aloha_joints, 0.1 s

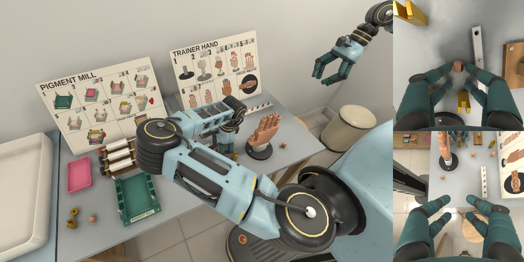R joints 92 80 -75 115 -59 86 -140, 403 -242 237, 1 50 -87, 100 -2 0, 26, tips 18 -21 131, 19 21 131, -19 21 131, -19 -21 131. L joints 96 40 -115 113 -97 75 63, 416 156 19, 2 12 -99, 98 -17 0, 23, tips 19 19 131, 19 -19 131, -19 -19 131, -19 19 131. Torso joints 667. Base. Camera 60 401 676, 57 -23 -79, -41 -91 -3
[1.679, 0.698, -2.000, 1.969, -1.690, 1.312, 1.105, 0.20, 0.019, 0.019, 0.131, 0.019, -0.019, 0.131, -0.019, -0.019, 0.131, -0.019, 0.019, 0.131, 1.605, 1.391, -1.308, 2.003, -1.030, 1.506, -2.450, 0.24, 0.018, -0.021, 0.131, 0.019, 0.021, 0.131, -0.019, 0.021, 0.131, -0.019, -0.021, 0.131, 0.667, 0.000, 0.000, 0.000]

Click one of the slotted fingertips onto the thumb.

[1.678, 0.699, -2.000, 1.969, -1.692, 1.310, 1.106, 0.14, 0.019, 0.014, 0.131, 0.019, -0.014, 0.131, -0.019, -0.015, 0.131, -0.019, 0.014, 0.131, 1.605, 1.391, -1.308, 2.003, -1.030, 1.506, -2.450, 0.24, 0.018, -0.021, 0.131, 0.019, 0.021, 0.131, -0.019, 0.021, 0.131, -0.019, -0.021, 0.131, 0.667, 0.000, 0.000, 0.000]
